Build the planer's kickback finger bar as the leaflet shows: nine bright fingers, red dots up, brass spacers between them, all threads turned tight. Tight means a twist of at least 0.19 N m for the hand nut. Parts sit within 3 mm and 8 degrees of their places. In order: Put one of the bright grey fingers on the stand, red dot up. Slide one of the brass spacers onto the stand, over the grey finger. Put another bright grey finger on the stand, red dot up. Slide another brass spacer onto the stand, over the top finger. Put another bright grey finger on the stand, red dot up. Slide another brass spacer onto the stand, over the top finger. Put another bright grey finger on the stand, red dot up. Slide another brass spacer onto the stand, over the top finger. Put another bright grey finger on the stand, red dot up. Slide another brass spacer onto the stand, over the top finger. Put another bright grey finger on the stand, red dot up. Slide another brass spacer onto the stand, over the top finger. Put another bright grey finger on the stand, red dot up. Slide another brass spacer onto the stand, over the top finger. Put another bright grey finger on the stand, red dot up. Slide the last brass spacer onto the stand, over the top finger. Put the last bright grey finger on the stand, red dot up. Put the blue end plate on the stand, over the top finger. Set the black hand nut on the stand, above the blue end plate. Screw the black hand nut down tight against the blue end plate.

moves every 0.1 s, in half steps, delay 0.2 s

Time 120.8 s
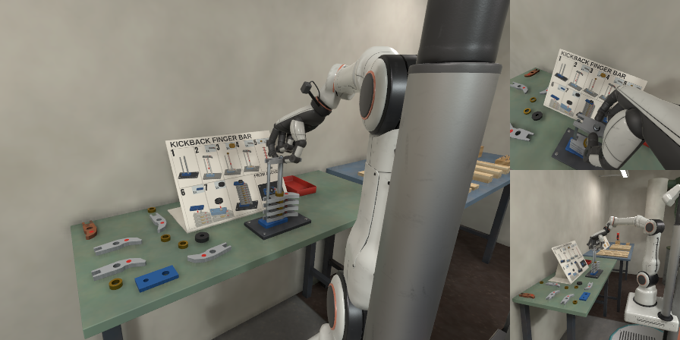C517 R523558454476595478442505581014t524541654i525591656m509564589r486561579l469559572e552500341

R502584501
R502578501
R503558499
R501538498
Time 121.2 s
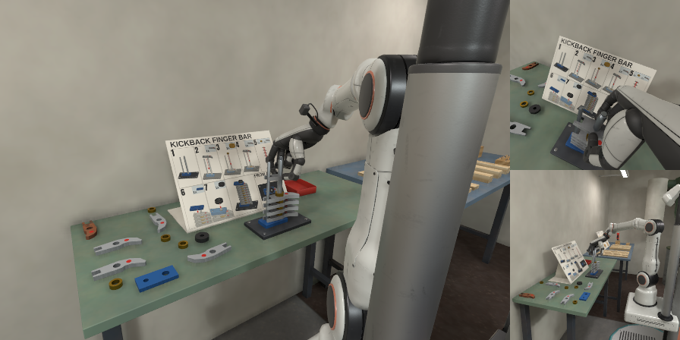C517 R523573454476594477442505581015t524541654i525591656m509564589r486561579l469559572e552500342

R501518498
R502506501
hold
hold
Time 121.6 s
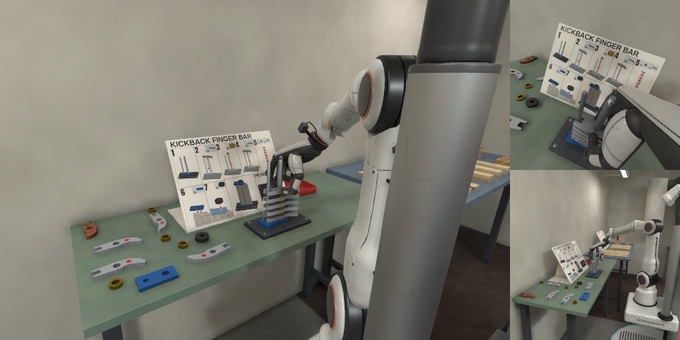C517 R522582454476595478442505581015t524541654i525591656m509564589r486561579l469559572e552500343

Rt501514495i503484491
Rt500506498i501492497
R502500501t500499500i500500501
R504498501i500501500
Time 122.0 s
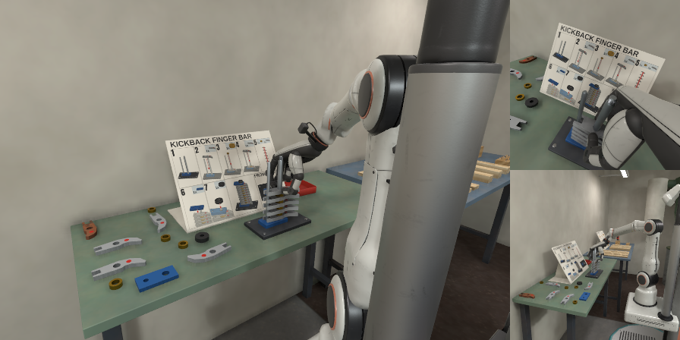C517 R523582454476595478442504582015t524541654i525591656m509564589r486561579l469559572e552500343

Rt500499500i500502500
R504494501t499498499i499502499
R506474502t499496501i499504500
R506448502t498491503i498510502m500498507r500498506l501498505
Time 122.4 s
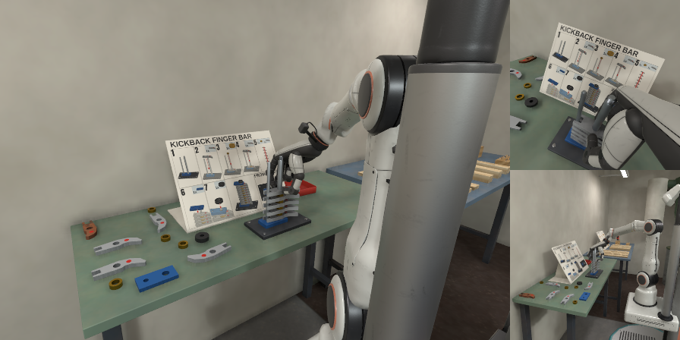C517 R523582454476595478442505582018t524539655i525593656m509564589r486561579l469559572e552500344

R504416501t495488512i497514513m500497510r500498505l500498505
R500392500t497488518i498512520m500498511r500498509l501497508
R499376497t502486516i500510515m499500508l500499505
R493374496t503485508i501512506m499501505r500500505l500500504
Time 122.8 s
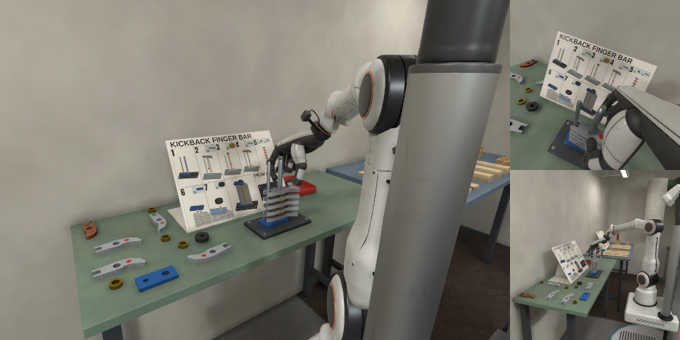C517 R524571455476595478442504582032t522530660i522604662m509562596r486559584l469557576e552500342

R461394485498506499500t501483503i500518502m500500503r500500503l501500502
R425430472499516497500t502488501r500500503l501500502
R395470460499522497500t503493500m500500501l501500502
R385502457498524499500t499498500i500501500r500499502l501500502
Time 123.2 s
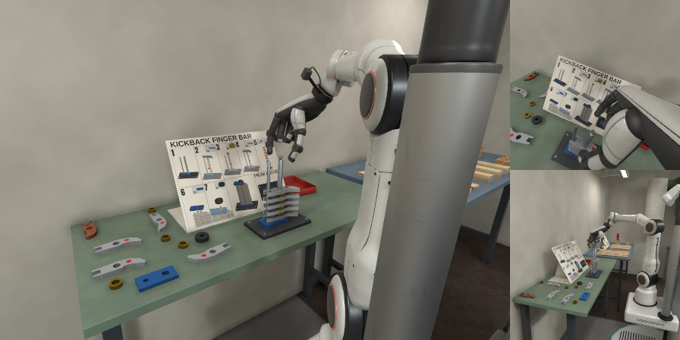C517 R521546454476595479444505583061t522510676i522623678m509562604r486558591l469556582e552500341

R387520460498524499500t497500500
R389518461500524500500
R393516462500524500500
R395518461500524500500
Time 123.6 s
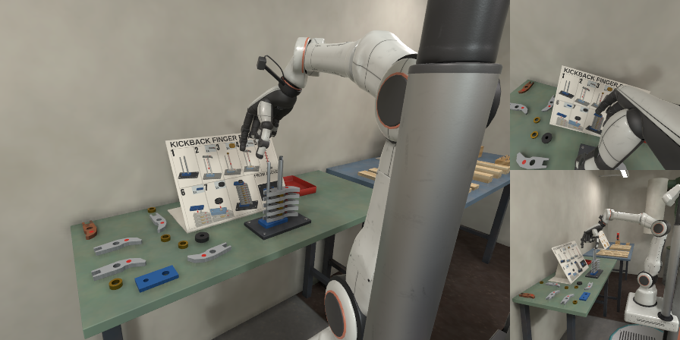C517 R497544446476595481460508591071t522503677i521630678m509562605r486557594l470556584e555501331

R393520460500524500500
R391518461500524500500
R387518460498524499500
R381520458498526499500
